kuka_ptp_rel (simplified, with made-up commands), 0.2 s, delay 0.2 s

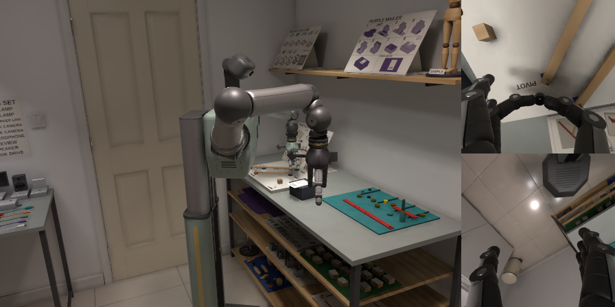R joints 162 61 -142 130 -85 32 55, 378 -346 351, 0 -1 -100, 0 100 -1, 126, tips 0 -75 145, 23 74 147, 0 74 147, -23 74 147. L joints 76 101 -95 76 -72 9 -12, 260 729 97, 0 -3 -100, -21 98 -3, 11, tips 0 17 128, 23 -78 145, 0 -11 130, -23 -79 145. Torso joints 770. Base. Camera 338 -1481 800, -20 94 -27, 98 19 -5

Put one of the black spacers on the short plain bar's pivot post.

R: PTP_REL {A1 0.11, A2 0.11, A3 -0.01, A4 0.09, A5 -0.08, A6 0.00, A7 0.00}
L: PTP_REL {A1 -0.48, A2 -0.28, A3 -0.97, A4 -0.27, A5 1.42, A6 0.51, A7 0.22}
L: GRIP(0.0)
